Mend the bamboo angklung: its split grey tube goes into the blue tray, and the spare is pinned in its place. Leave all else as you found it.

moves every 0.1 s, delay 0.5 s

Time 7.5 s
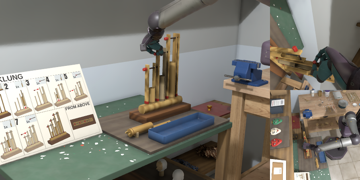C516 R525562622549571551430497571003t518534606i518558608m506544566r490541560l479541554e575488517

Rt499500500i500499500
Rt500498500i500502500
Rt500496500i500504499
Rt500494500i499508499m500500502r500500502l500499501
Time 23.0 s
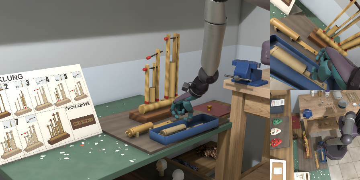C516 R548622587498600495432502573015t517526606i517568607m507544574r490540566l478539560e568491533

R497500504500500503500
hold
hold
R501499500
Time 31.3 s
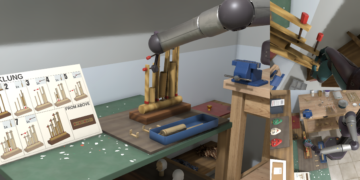C516 R538554627569516571429493570007t518531607i518561608m507544566r490541560l479540554e576513508

R503502499
R501501500
hold
hold
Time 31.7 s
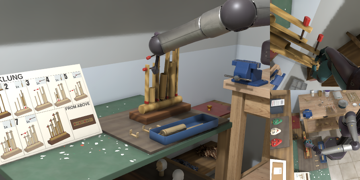C516 R539555625569516571429493570007t518531607i518561608m507544566r490541560l479540554e577513506

hold
R499499505498500498500
R496500511495499497500
R493500516493499496500
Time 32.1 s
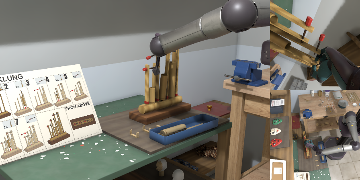C516 R539556625569516571429493570007t518531607i518561608m507544566r490541560l479540554e577514506

R493501516493499496500
R494502513494500497500
R496503508496500498500
R498503505
R499503502499500499500t499501499i501497498r500501499l500500499
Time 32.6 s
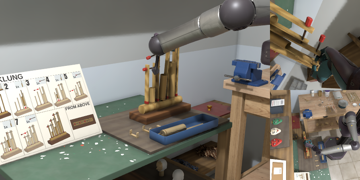C516 R537556628569517571428500570007t518531607i518561608m507544566r490541560l479540554e575511509

Rt499500500i500499500r500500499l500500499
Rt500499500i500501500r500499500l500500501
Rt500497500i499503500r500499501l500500501
Rt500494500i499506500
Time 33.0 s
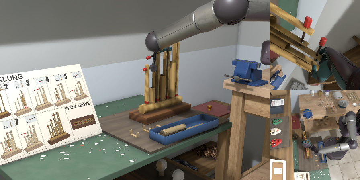C516 R535557631569518570429505570007t518531607i518561608m507544566r490541560l479540554e573509514

Rt499496500i499506500m500500504r500500502l500500502
Rm500500506r500500504l501499503
Rm500500506r500500504
Ri500500499m500500504l501499503
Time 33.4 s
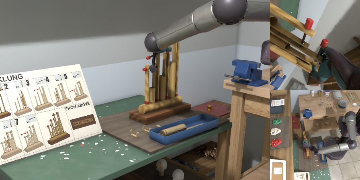C516 R535558631570518570429505570008t518530607i518562608m507544566r491540560l478540554e572509515

Rr499500502l500500502
Rr499500502
Rm500500501l500500501
Rr500500501
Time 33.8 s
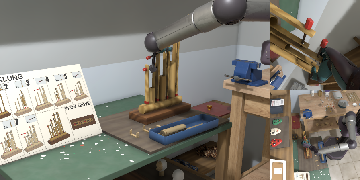C516 R535558631570518570429505570015t517526607i517568608m507544572r491540563l479539557e572509515

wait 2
R499487497499500501500t500502499i500499499
R495477493498500503500t501504499i501497499m500500497r500500497l500500498
R489475487495500509500t500501500i500499500m499500500r500500499l500500499
R484482483491501513500t500502500i500498500m500500498r500500498l500500498
R480490480489501517500t500499501i500501501m500500502r500500502l500500501
R478495479488501518500t500501500i500498500m500500501r500500501
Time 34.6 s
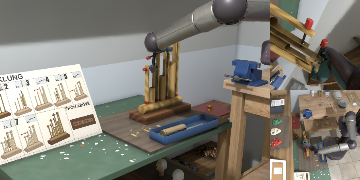C516 R535558631569518570429505570015t517526607i517568607m507544574r490540566l479539560e572508515

R478499478488501518500t500499500i500500501r500500502
R478502478487501518500t501500500
R479507478486501517500t501500500
R480510479486500517500t500501500
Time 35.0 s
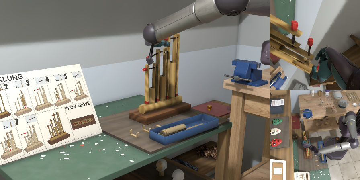C516 R530552627567530568428503570011t517528606i518566607m506544572r490540564l478539558e573498514

R484510482488500514500t499500500
R489508487491500510500
R494505492494500506500
R497503495497500504500
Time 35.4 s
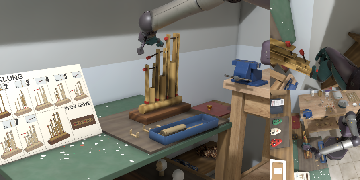C516 R522553619560552561429499571011t518528606i518566608m506543574r490540566l478539559e575490515

hold
hold
hold
hold
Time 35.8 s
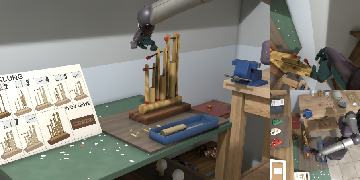C516 R516557613550569552430497571011t517528606i518566608m506543574r490540566l478539559e575486517

R503507501499500501500
R504514502
R506520503
R506520503
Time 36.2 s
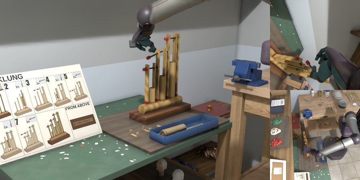C516 R515557612549570552430497571011t517528606i518566608m506543574r490540566l478539559e575485517

R505516503
R504511502
hold
hold
hold
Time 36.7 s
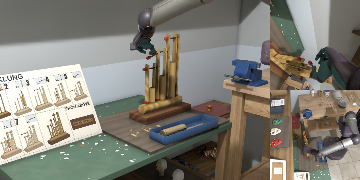C516 R516562613549571551430497571011t517528606i518566608m506543574r490540566l478539559e574488517

Rt501505500i501495500
hold
Ri500495500
Rt500502500i500495500
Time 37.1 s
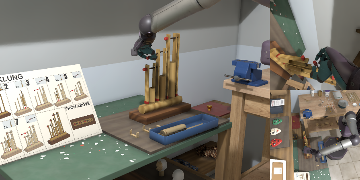C516 R517566614549571551430497571011t517528606i518566608m506543574r490540566l478539559e574490517

Ri500495500
Rt500497499i500499499
Rt500500498i500498498m500500499r500500498l501500499
Rm500500497r500500497l501500497
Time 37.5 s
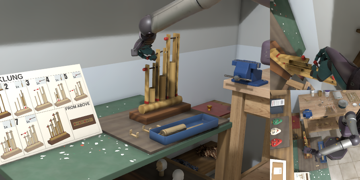C516 R517566614549571551430497571005t518533606i518561608m506543574r490540566l478539559e574490517

Rt500503499i500497499
Rm500500497r500500497l500500497
Rt500502500m500500497r500500497
Rt500502500m500500497l500501498
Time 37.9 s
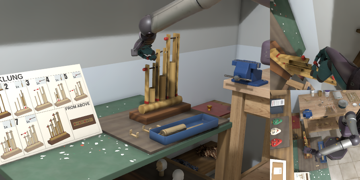C516 R517566614549571551430497571005t518531606i518559608m506543574r490540566l478539559e574490517

Ri500497499m500500497r500501498
Rl500501499
hold
R501496500i501496498r500501499l500500499
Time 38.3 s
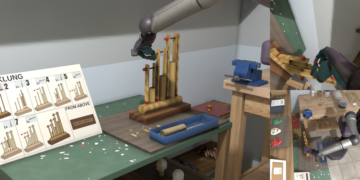C516 R517566614549571551430497571003t518533606i518558608m506544570r490540562l479539556e574490517

R500490501
R502487503
R507489506
R512494509
R514497510
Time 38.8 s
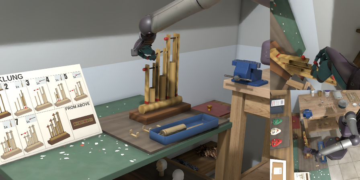C516 R517566614549571551430497571003t518533606i518558608m506544567r490541560l478540554e574490517

R514498511
R514499511500501500500
R514499512
R515500512
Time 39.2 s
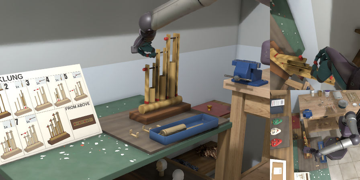C516 R518563615549571551430497571003t518533606i519558608m506544567r490542559l478540553e574487518

R513500510
R510500507
R506499504t500501499i500499499
Rt500499500i500500501
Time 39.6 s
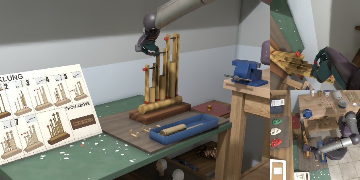C516 R522563619549571551430497571003t518533606i519558608m506544567r490542559l478540553e574486518

R503499501t500497500i500502500
Rt500495501i500504500
Rt499494500i499507499m500500502r500500502l500500501
Rt500498500m500500505r500499504l501499503
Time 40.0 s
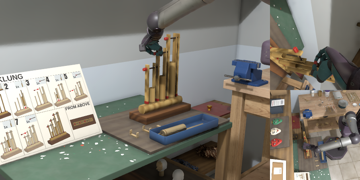C516 R525563622549571551430497572002t518533606i519558608m506544567r490542559l478540553e574485519

Rm500500506r500499505l501498503
Rt500501500r500499503l501498503
Rm500500503r500500502l500500502
Rr500500502l500500502
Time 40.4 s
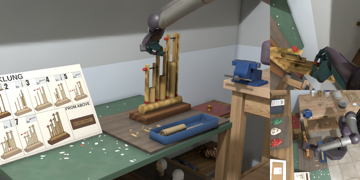C516 R526563623549571551430497572008t518529607i518561608m506544567r490542559l478540553e574485519

hold
Rl500500501
Rl500501501
hold
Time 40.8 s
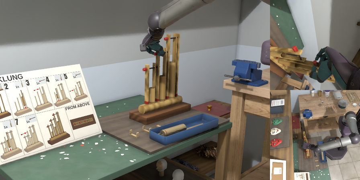C516 R526563623549571551430497572012t517528606i518566608m506543574r490540565l479539558e574485519

R501496498t499494500i499506500
R498480488t498485505i498517507
R496464475t498482513i497525517e514481484
R502461457t499477517i499520516e523478470
R511469444t500483512i500510508
R517477436i500504502
R519481434t499497500
R520482434t499499500i500502500
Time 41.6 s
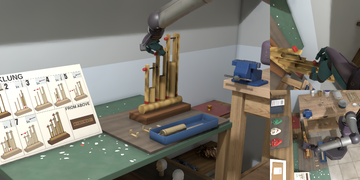C516 R525558619549571551430497571033t516515613i515583617m506543574r490540566l479539560e576482517

R519483436
R517485447500500499500
R513489460
R508493475
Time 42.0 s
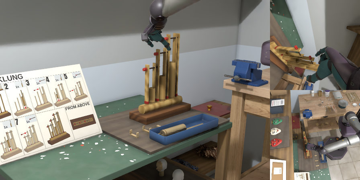C516 R528549602548571551430497571056t516498625i515595626m506543574r490540566l479539560e587475503

R505496486500500500500
R503498493
hold
hold
